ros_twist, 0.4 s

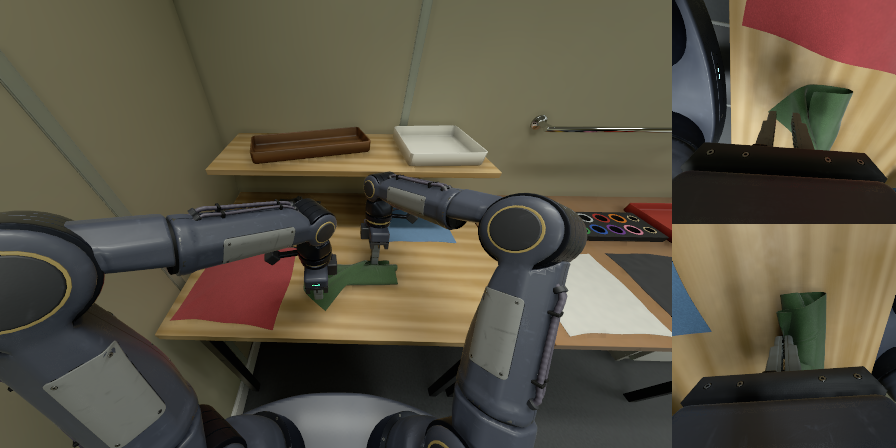R 476 -114 28, -24 0 -97, -97 3 24, 2. L 358 42 57, 0 0 -100, 100 7 0, 21. Base. Head 0 42. Camera 56 0 549, 74 0 -67, 0 -100 0

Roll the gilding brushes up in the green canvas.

right_twist: {linear: {x: 0.000, y: 0.000, z: 0.000}, angular: {x: 0.00, y: 0.00, z: 0.00}}
right_gripper: {position: 0.003}
left_twist: {linear: {x: 0.008, y: -0.023, z: -0.016}, angular: {x: 0.00, y: 0.01, z: 0.69}}
left_gripper: {position: 0.022}
cmd_vel: {linear: {x: 0.000, y: 0.000}, angular: {z: 0.000}}
head: {pan: 0.00, tilt: 0.00}
